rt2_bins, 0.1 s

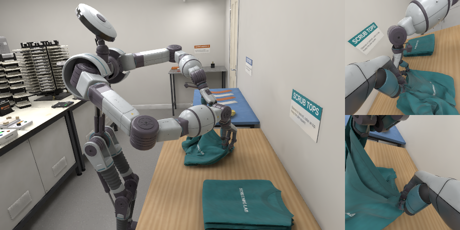R 746 -116 115, -12 -11 -99, 70 70 -16, 0, tips 22 45 153, 31 64 155, 6 61 153. L 648 -1 261, -2 1 -100, -66 75 2, 0, tips 20 -51 152, 30 -62 155, 7 -58 152. Base. Camera 609 -1318 763, -13 93 -35, 99 11 -7

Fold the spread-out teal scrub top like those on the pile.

0 128 128 131 130 126 133 255 128 128 128 128 128 128 128 128 128 126 126 132 126 127 122 255 128 128 128 128 128 128 128 128 128 128 128 128
